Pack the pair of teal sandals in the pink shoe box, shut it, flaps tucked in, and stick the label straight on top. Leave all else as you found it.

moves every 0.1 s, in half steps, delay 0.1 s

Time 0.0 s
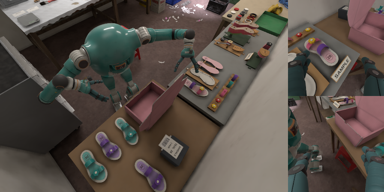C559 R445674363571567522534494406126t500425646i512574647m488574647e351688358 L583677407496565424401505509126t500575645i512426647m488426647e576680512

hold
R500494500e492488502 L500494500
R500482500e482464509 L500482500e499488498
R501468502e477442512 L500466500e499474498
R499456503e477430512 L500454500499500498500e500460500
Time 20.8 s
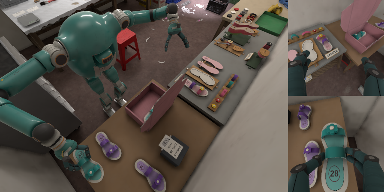C559 R433680263542582461427505432048t500467645i512530646m488534647e344627323 L564650433518565426402505481126t500575645i512426647m488426647e526652533

hold
R508498512500496500500
R520496526500490500500
R537492547501480497500
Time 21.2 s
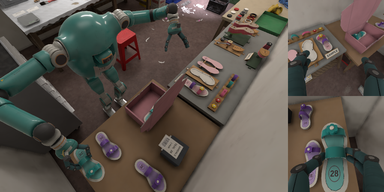C559 R435680266544582463429505429048t500467645i512530646m488534647e344627323 L564650433518565426402505481126t500575645i512426647m488426647e526652533

R550490564501474497500
R559490573502470499500
R563490578502468499500
R564488580501466497500
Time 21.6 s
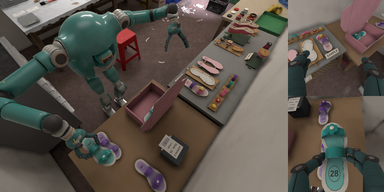C559 R448678282551582474446507416048t500467645i512530646m488534647e347631321 L564650433518565426402505481126t500575645i512426647m488426647e526652533

R563488578501466497500
R563488578502468499500
R564488580502468499500
R565490577503464496500
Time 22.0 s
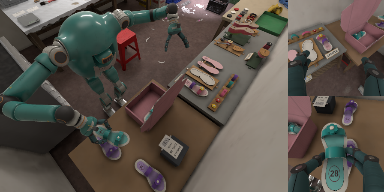C559 R462676299557582488469508405048t500467645i512530646m488534647e356639317 L564650433518565426402505481126t500575645i512426647m488426647e526652533

R564490575503462496500
R565492568503456496500
R567494563503448496500
R570496559503444496500
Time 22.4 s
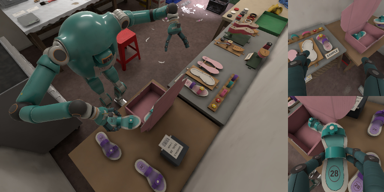C559 R477674315559580510503510401048t500467645i512530646m488534647e370647314 L564650433518565426402505481126t500575645i512426647m488426647e526652533

R571496556503442496500
R571498556503442496500
R571498558503442496500
R573498562503448496500
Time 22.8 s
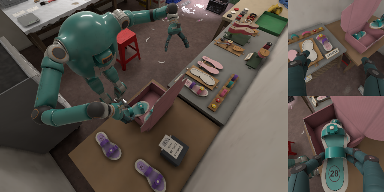C559 R493674329550579536545511412048t500467645i512530646m488534647e393653313 L564650433518565426402505481126t500575645i512426647m488426647e527652533

R572500564503456496500
R568506564501464497500
R562514561501470497500
R544530547502480499500
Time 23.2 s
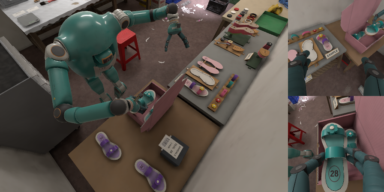C559 R507675343538578550569512429048t500467645i512530646m488534647e414654318 L564650433518565426402505481126t500575645i512426647m488426647e526652533

R523548533502488499500
R505562520
R494568510
R491566504e481526507
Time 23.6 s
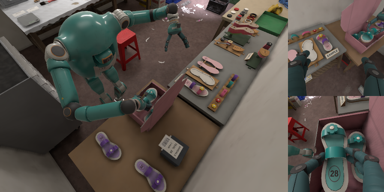C559 R510688349535577553573512433048t500467645i512530646m488534647e416661321 L564650433518565426402505481126t500575645i512426647m488426647e526652533

R495560503
R498550501
R497544504t500509498i500495499m500491499
R498526501t500503500i500498500m500497500
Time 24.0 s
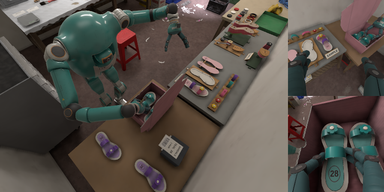C559 R509700349536577553573512433048t500467645i512530646m488534647e414665323 L564651433518565426402505481126t500575645i512426647m488426647e526652534

R500514500t500499500i500501500m500501500
R502504499t500498500i500502500m500502500
Rt500497500i500504500m500503500
Rt500496500i500505500m500504500
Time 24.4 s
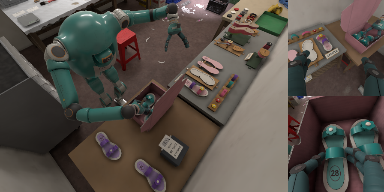C559 R509702349536577552573512433052t500465646i512532646m488537647e414666324 L564650433518565426402505481126t500575645i512426647m488426647e526652534

Ri500506500m500503500
Rm500500499
Rt500498500i500504500
hold
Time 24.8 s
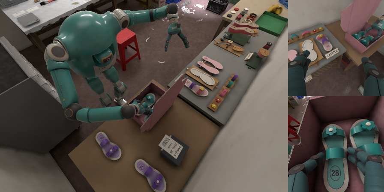C559 R509702349536577552573512433059t500461646i512537646m488538646e414666324 L564650433518565426402505481126t500575645i512426647m488426647e526652534

hold
Rm500501501
hold
hold
R500490500 L499498494500498504500t500497501i500502501m500502501
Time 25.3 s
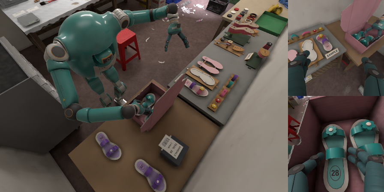C559 R509702349536577552573512433061t500460646i512538646m488539647e414666324 L564650433518565426402505481126t500575645i512426647m488426647e526652534

R501476497 L498496487500496513500t500491504i500507503m500507503
R504456494 L495492476500492522500t500495501i500503501m500503501
R504440491 L493486468501490529500t500485504i500512503m500512503
R501424484 L493484463502488535500t500503497i500499498m500499498
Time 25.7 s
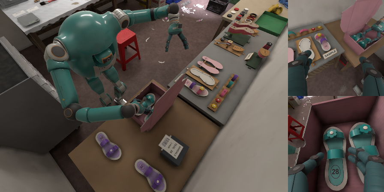C559 R509695348536577552573512433061t500460646i512538646m488539647e415662322 L563649430513567427403493477121t500568648i512430648m488430648e530646531

R499412476499500498500m500499500 L491484460501486538500t500498497i500503498m500503498
R503400470496500484500 L493484459499486538500t500499498i500497498m500497498
R507396470492500466500t500501500i500499500 L494484461499486538500t500486502i500510502m500510502
R509390469482504446500t500505500i500497500m500497500 L491484460500486540500t500498499i500504499m500504499
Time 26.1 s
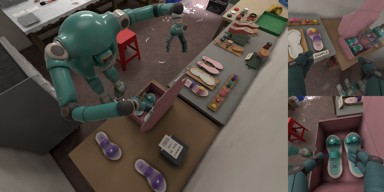C559 R510674343543575551574504432061t500460646i512538646m488538647e414654318 L561646421500569428412466467113t500564646i512434647m488434647e536635525

R507384470475506432500t500502500i500498500m500498500e436496478 L491484460499486538500t500496499i500509499m500509499e523476466
R502382468465508426500t500504500i500497500m500496500 L494484461499486538500t500496498i500507498m500507498e523490462
R496382466457508428500t500501500i500499500m500499500 L494486461501486538500t500497500i500502500m500502500
R491382469453508432500t500500499 L491486460501488538500t500480500i500515501m500515501
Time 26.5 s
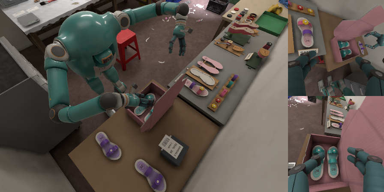C559 R512648335578553533560453435055t500464646i512536647m488536647e400654314 L559642412487568427430442459095t500556646i512444647m488444647e541631517

R487388473450508436500t500501500m500499500 L491488460499488538500t500499500i500506500m500506500
R483392479446508440500t500501500i500499500 L494486461499486538500t500495499i500509499m500509499
R480398483443506444500t500500501i500499500 L494486461499486538500t500498499i500502499m500502499
R480406487440502447500t500504499i500497499m500496499 L493486459501486538500t500494499i500504499m500504499
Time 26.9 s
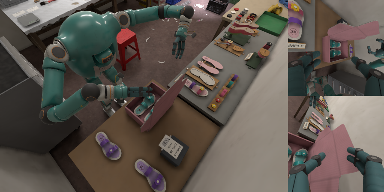C559 R509622330597520513524411461053t500465645i512536647m488535647e391654314 L557639403475562426454425453079t500549646i512453647m488453647e545634508

R480416492437500451500t500501500i500497500m500498500 L491486460502486539500t500493500i500505500m500505500
R480426496437498455500t500504499m500497499 L491486460499486538500t500492500i500505500m500505500
R482438500439496459500t500501500m500499500 L492488462499488538500t500491500i500509500m500509500
R487456500445494467500t500503500i500498500m500497500e470470493 L494488465499488534500t500493499i500506500m500506500
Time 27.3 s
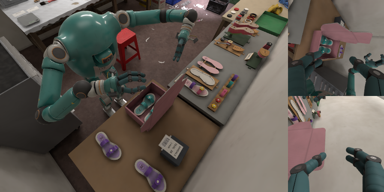C559 R505603328599490512489401508048t500467645i512533646m488532646e387654314 L554636393465554423483416449065t500540646i512458647m488458647e548637500

R489472496450494476500t500499500i500499500m500500501e471466492 L494490470501490529500t500479495i500518497m500518497
R490478494453496477500t500500501m500499500e501506502 L493490472500490527500t500495500i500505500m500505500
R494490492452494479500t500499500i500499500e538556514 L495492471500490527500t500498501i500504500m500504500
R496498491449492483500e563574524 L498492470501490529500t500497500i500503500m500503500
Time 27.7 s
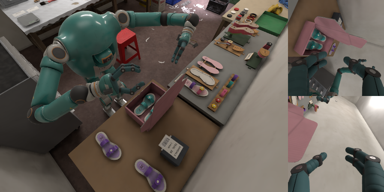C559 R502597328595478522470414542047t500468645i512532646m488531647e387655314 L552634387460545420507415448040t500527644i512470646m488470646e549639495

R498508483444492486500t500502500m500499500e566560525 L499490467504488534500t500499501i500501501m500501501
R500522473437492487500t500506499i500496499m500496499e556532519 L505486462508486543500t500494499i500504500m500504500
R505534464433488491500t500501500i500499500m500499500 L514488457513484554500t500486496i500512498m500512498
R511546454432488494500t500505499i500496499m500496499 L524488454518482563500t500502500i500501500m500501500
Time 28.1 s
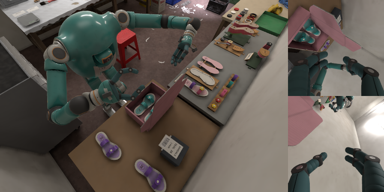C559 R502600323591482538459443571041t500471645i512530646m488529646e399663318 L553631378455537418536424446035t500525644i512473646m488473646e550640487

R518556446434488497500t500500501i500500501m500500501 L530488454521480565500t500506502
R524562441438486502500t500504500i500497500m500497500 L530486454524480566500
R526564440445486505500t500500501i500500501m500500501 L530486456523482564500
R527564442452486506500t500499500i500499500 L529490459522482563500
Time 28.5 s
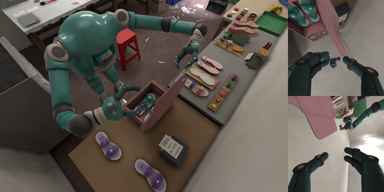C559 R506613312586503552450481584038t500473645i512528646m488527646e409655317 L559628368451528417573462444036t500527645i512474646m488474646e551638475

R523554453461486506500i500499500 L525492465518484554500t500501500
R518538469473490504500t500499500 L516492474512490537500
R512524483486494503500m500499500 L508496485506494521500
L504498494
